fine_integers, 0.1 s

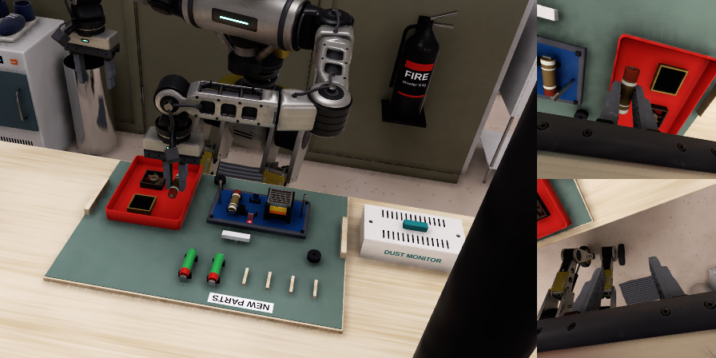R 323 -245 1025, 0 0 -100, 17 -98 0, 60. L 458 49 928, 0 0 -100, 28 -96 0, 17. Camera 1172 513 1614, -74 -27 -62, -40 91 8
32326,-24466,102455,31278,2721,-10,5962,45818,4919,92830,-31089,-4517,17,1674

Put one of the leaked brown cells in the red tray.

32315,-24458,102453,31288,2722,-14,5962,46660,3394,89930,-31135,-4503,-69,1082
